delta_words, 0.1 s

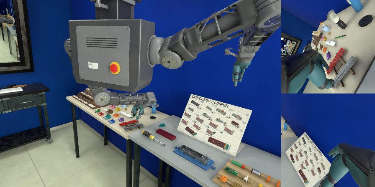R 515 197 902, 0 100 0, 43 0 90, 96, tips 15 -12 123, 21 106 124, 4 106 125, -13 107 122. L -23 578 1219, -36 91 -19, 47 0 -88, 21, tips 15 -21 125, 15 -72 125, 6 -44 74, -10 -40 66. Base. Camera 1534, 1 30 95, 100 -3 0

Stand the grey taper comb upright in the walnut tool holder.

R right 0 L left 10 down 35 away 5 ccw 4 tipleft 2 close 1t500500500i500500500m500499500r500500499 B500500500
